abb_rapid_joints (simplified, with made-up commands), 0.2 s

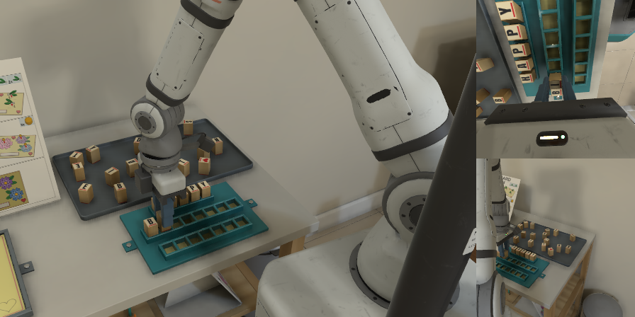R joints -39 32 123 0 26 124, 398 276 50, 0 0 -100, -100 -9 0, 23. Torso joints 482. Base. Camera -284 480 670, 73 -38 -57, -43 -90 5
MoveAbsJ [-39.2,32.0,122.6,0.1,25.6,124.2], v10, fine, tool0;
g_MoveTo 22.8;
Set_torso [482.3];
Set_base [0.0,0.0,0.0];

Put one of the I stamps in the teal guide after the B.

MoveAbsJ [-39.2,32.8,122.6,0.1,24.7,124.2], v30, fine, tool0;
g_MoveTo 13.8;
Set_base [-0.1,0.0,0.0];
